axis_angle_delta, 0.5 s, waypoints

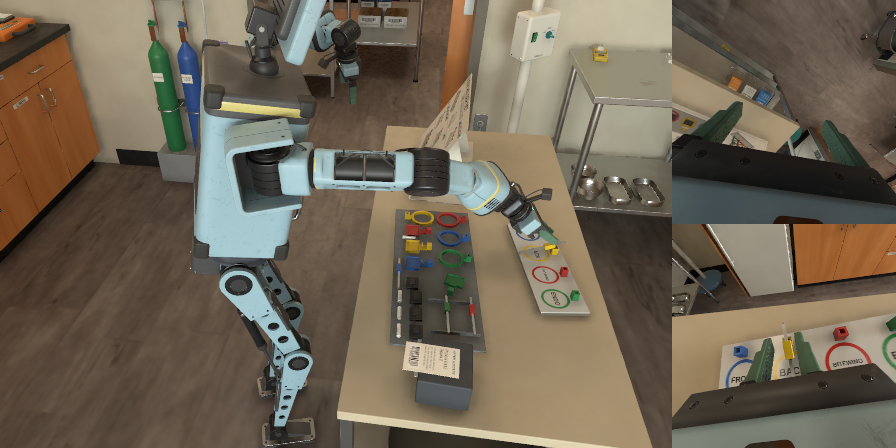R 745 -269 75, 75 -16 -65, -20 -98 0, 30. L 337 401 246, 8 22 -97, -6 97 21, 110. Base. Camera -44 -1281 992, 16 78 -60, 98 -20 -1

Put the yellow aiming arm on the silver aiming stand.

right position: 0.0 0.0 -2.4
left position: 0.0 0.0 -0.1; rotation: 0.16 0.98 0.11 0.1
base: 0.0 0.0 0.0
